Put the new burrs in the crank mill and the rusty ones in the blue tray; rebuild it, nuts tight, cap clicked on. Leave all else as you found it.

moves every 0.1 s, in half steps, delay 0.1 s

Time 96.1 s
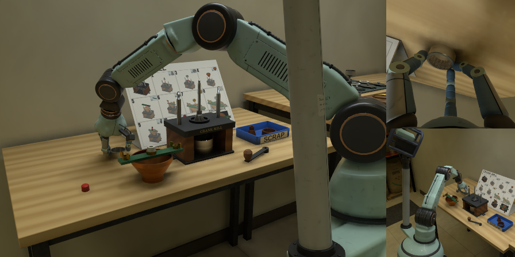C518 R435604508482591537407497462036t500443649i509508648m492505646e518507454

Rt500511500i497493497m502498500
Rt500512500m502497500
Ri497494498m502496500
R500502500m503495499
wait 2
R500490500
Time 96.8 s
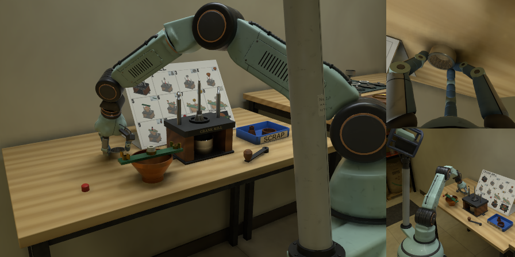C518 R435604508482591537407497462035t500445649i509509648m493505648e518507454

R500474500
R502448501i496493497
R506424500t500509500i495493497m501500500
R515406499t500508500m500501500
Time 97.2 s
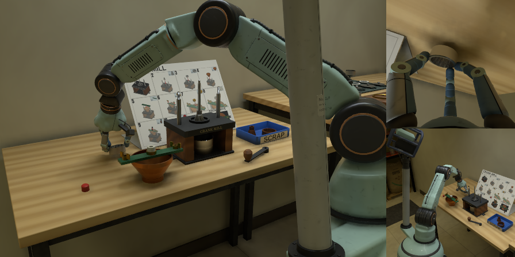C518 R435598508482591537407497462034t500447649i510511649m494502647e519504453

R523400501
R535402503500498500500
R545404505500496500500
R556410504501496498500
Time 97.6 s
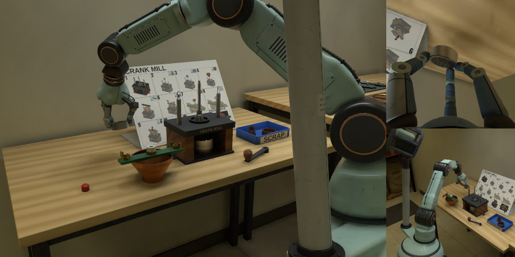C518 R440577508482591537408497462034t500447649i510512649m493503647e527493451

R566416506501496498500
R576424507498494499500
R582434507498494499500
R588442507501494498500
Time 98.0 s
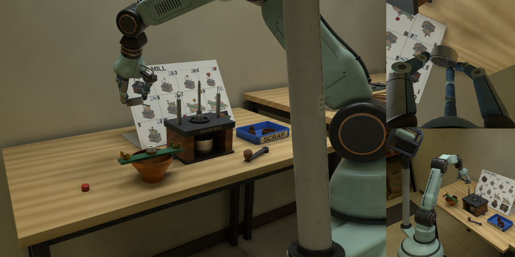C518 R454559509480591536409497458034t500447649i510512649m493503647e542481448

R590450508501494498500
R597454508501494498500
R599456509501492498500
R599456509498492499500
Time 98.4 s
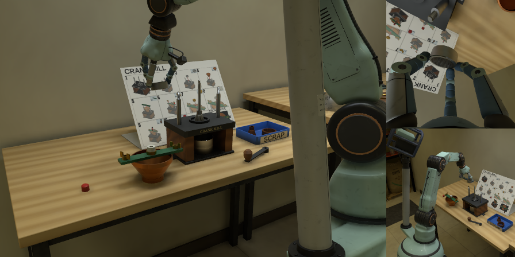C518 R473547511478591535411497454034t500447649i510512649m493503647e559471442

R594460509498494499500
R588466507501494498500
R578476506501494498500
R549498504
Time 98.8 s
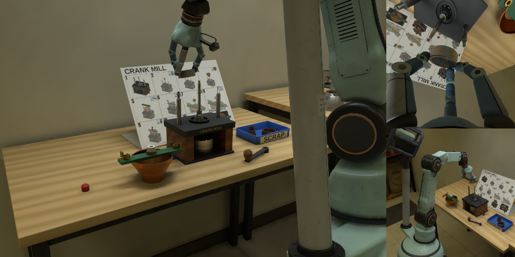C518 R494539513476591534414496449034t500447649i510512649m493503647e573465434

R520518503
R504516501
R500506500
hold
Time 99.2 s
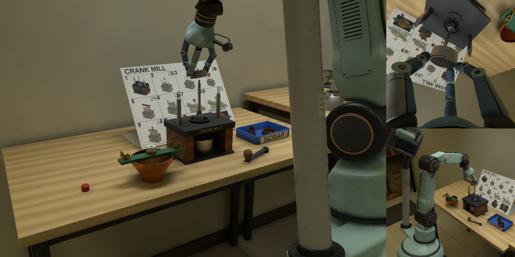C518 R501540514476591533415497447034t500447649i510512649m493503647e576464432

hold
R502502501504500501500
R504504501506498506500
R506510500510498514500
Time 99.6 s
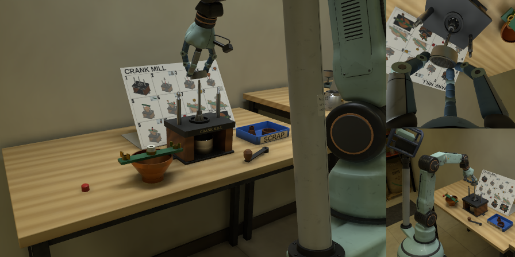C518 R501541514475590535415497447034t500447649i510512649m493503647e577464432

R508518501515498518500
R510536501515498518500
R508556501512498515500
R504578499508500509500
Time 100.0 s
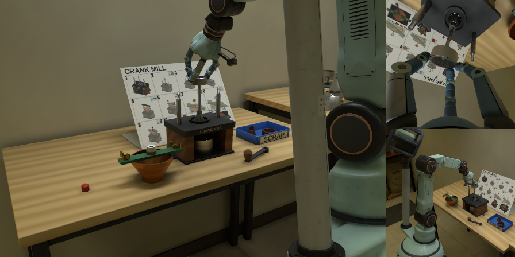C518 R503547514463583543417491445034t500447649i510512649m493503647e581462428

R502592501
R500586500
R500574500
R501552498
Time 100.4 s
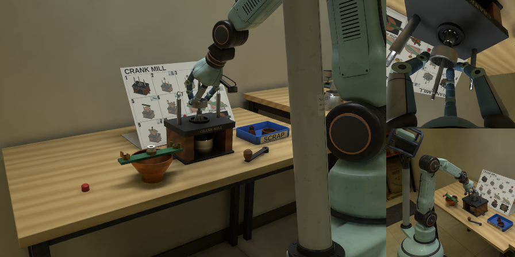C518 R503565514461581545417490445034t500447649i510512649m493503647e576464432

R501532498
R500514500
hold
hold
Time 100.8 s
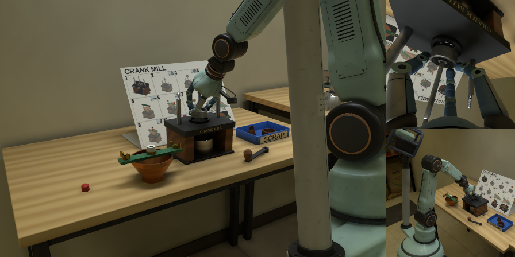C518 R503571514461581545417490445034t500447649i510512649m493503647e573465436

hold
hold
R500508500499500502500
R502516501
R502518501
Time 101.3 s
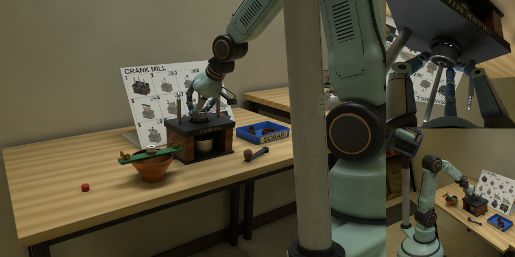C518 R503573514461581544417490445034t500447649i510512649m493503647e573465437

R500516500
R500510500
hold
hold
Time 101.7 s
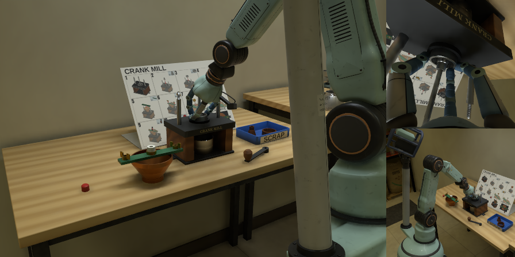C518 R503575514460580544417490445034t500447649i510512649m493503647e571466438

Rt500491499i505497500m497501500
hold
Rt500491499i505497500
Rt500491499i505497500m498502500
Rt500491499i505497500m498502500
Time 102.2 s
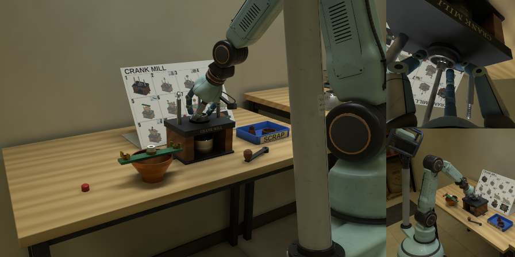C518 R503575514461580544417490445043t500439649i513511649m491504647e571466438

Rt500491498i505497500m498502500
Rt500493499i505497500m497501500
Rt500495499i505497500m497501500
Rt500496499m497502500
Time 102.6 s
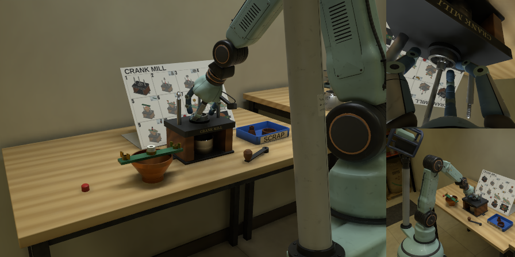C518 R503575514460580544417490445052t500428647i515511648m489506647e571466438

Rt500496499i505497499
hold
Rt500498500i504497499
Rt500498500i501496499m499500500
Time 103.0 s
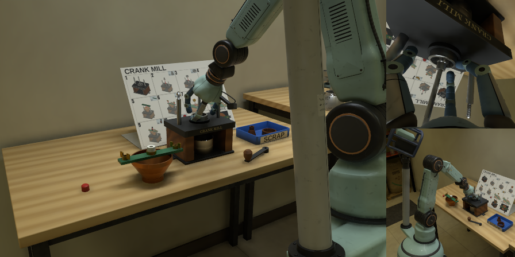C518 R503575514461580544417489445059t500423646i517510647m486508647e571466438

R502490501i499495499
R502474501t500498500i498495500
R500448500502500501500i498497500
R500426500i497499500
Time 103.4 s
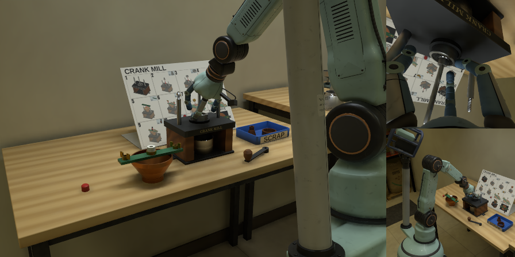C518 R503571514461581544417490445060t500421646i517507647m485508647e572465437

R500410500t500502500i497501500
R500404500t500504501i498502500m500501500
R501408498t500505501i500502500
R501418498t500505501
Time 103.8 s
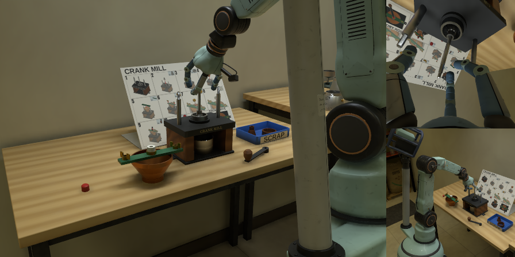C518 R503552514460580545417490445057t500423646i514508647m485508647e580463429

R500440500t500504500
R500466500t500503500
R500486500t500502500
hold
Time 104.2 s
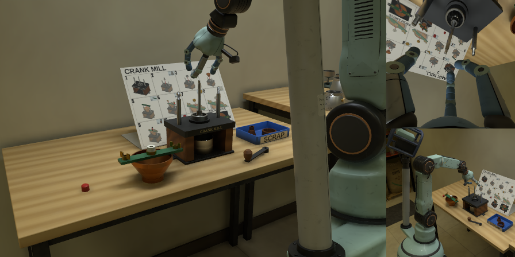C518 R503541514460580545417490445055t500428647i515509647m485508647e583462424

hold
hold
R499506491496502499500t500520500i529517500m471517500
R495514479492504497500t500508500i539523500m460523500
R490526461487508495500t500494499i542524499m458525499
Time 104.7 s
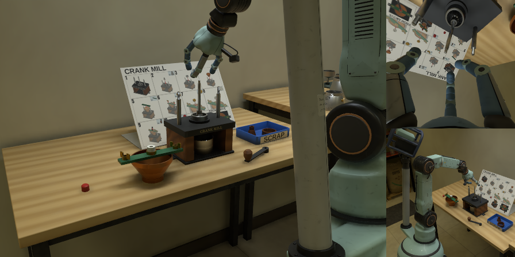C518 R503541513461581544417490446059t500434647i520512648m480511648e584462424

R484538442481512493500
R478548429475516492500
R471554424474518491500
R464556426472520490500
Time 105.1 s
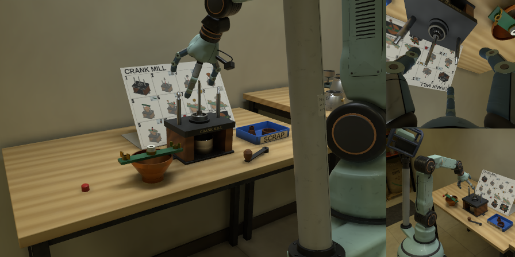C518 R500549501468588536412487455125t500428647i561535647m440535647e583462426

R459556429472520488500
R454556431474520489500m499500500
R450556436475522487500
R444556441475522487500
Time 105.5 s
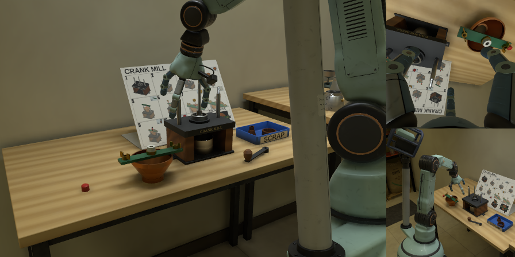C518 R492561485481596522405488472127t500428646i562536647m438536647e573464433

R439558443475520485500
R441554450477520486500
R446546460480518489500
R460532474486512491500
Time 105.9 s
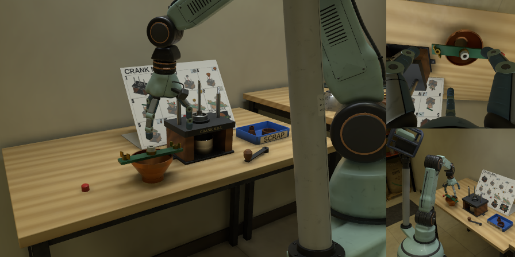C518 R480574472495600507401496490128t500427646i562536647m438536647e555471439

R476520483491506495500
R488508492
hold
hold
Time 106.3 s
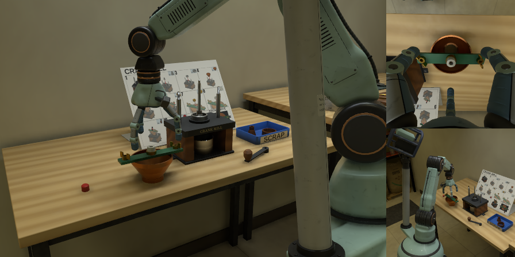C518 R474579468500600500400500496128t500427646i562536647m438536647e547475441

hold
R499500502500502500500
hold
R500504500
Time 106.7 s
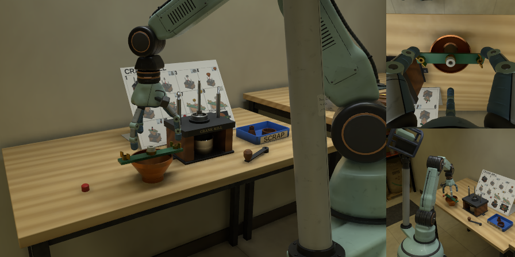C518 R474579468500600500400500497128t500427646i562536647m438536647e547475441

R500512500
R500526500
R499540502500502500500
R499548502
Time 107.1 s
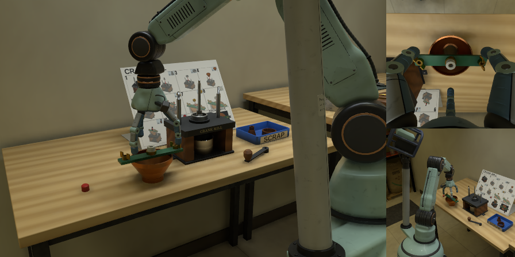C518 R474583468500600500400500497128t500427646i562536647m438536647e546476442

R500550500
R500540500
R500528500
R500516500
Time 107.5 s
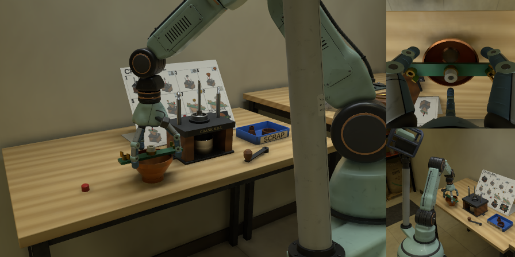C518 R474592468500600500400500498128t500427646i562536647m438536647e542479444

hold
hold
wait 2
Rt500506500i496498500m504498500
hold
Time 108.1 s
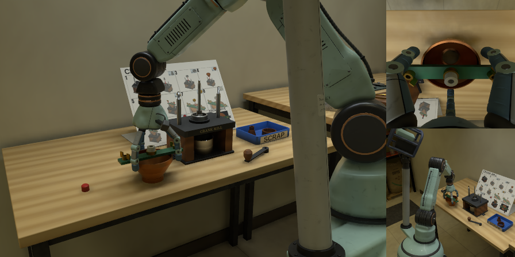C518 R474594468500600500400500498128t500428646i562536647m438536647e541480444

Ri496498500m504498500
Rt500502500i496498500m504498500
Rt500502500i496498500m504498500
Rt500502500i496498500m504498500
Rt500503500i496497500m504497500
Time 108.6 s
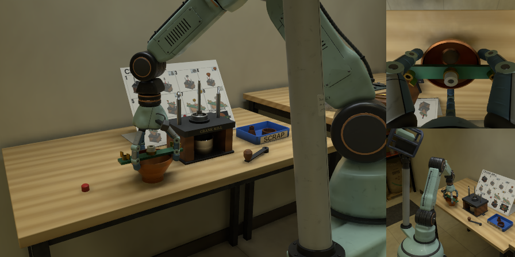C518 R474594468500600500400500498114t500435646i556532647m444533647e541480444

Rt500503500i501500500m499500500
Rt500499500i499499500m501499500
Rt500506501i490494501m510494501
Rt500513501i480489500m520489500
Rt500518500i475486499m525485499
Rm524486499
hold
Ri476486499
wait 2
R500490500
R500476500
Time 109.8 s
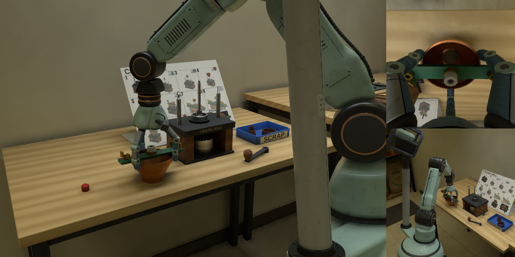C518 R474594468500600500400500498109t500437647i554531647m445532647e541480444

R502452501
R503430503
R506414508
R510406514
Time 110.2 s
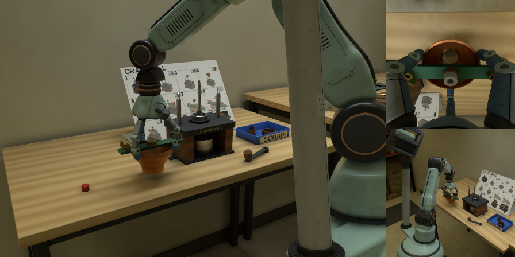C518 R474584468500600500400500498109t500437647i554531647m445531647e545477443

R516406520
R521406526
R524412534
R528416541
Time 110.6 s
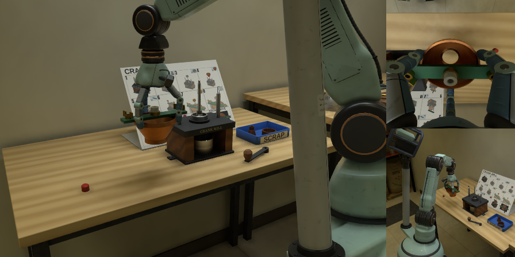C518 R477564472499600500400499498109t500437647i554531647m445531647e553472440

R532422547
R539428553
R541434559
R544440562
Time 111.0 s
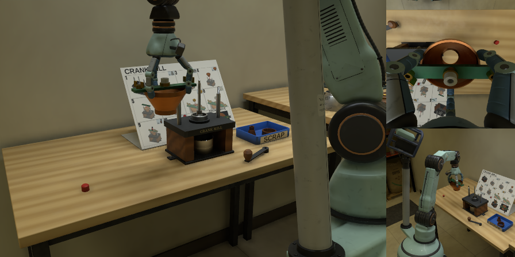C518 R484547483499600500400499498109t500437647i554531647m445531647e560469440

R547446567
R548450569
R549452572503500499500
R549454572
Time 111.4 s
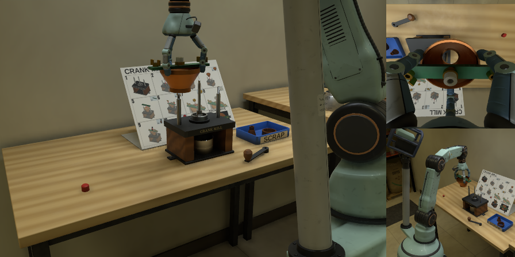C518 R494535497499600500400499498109t500437647i554531647m445531647e562469442

R548456569
R547464567i477485499m524487499
R533506552
R519550530
